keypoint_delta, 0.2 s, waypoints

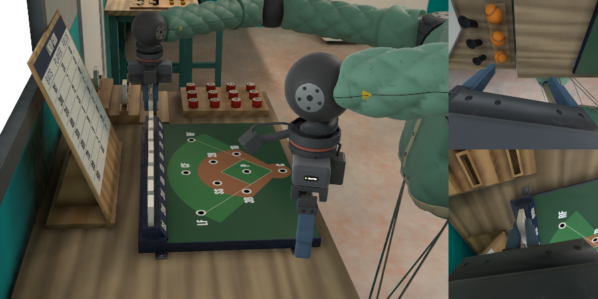R -172 624 1469, 0 100 0, 99 0 11, 11. L 131 476 710, 0 100 0, 13 0 99, 110. Base. Camera 1538, 2 45 89, 100 -4 0

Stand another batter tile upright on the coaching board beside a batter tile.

R500512500511501502490501499 L500500500500500500500500500 B500500500
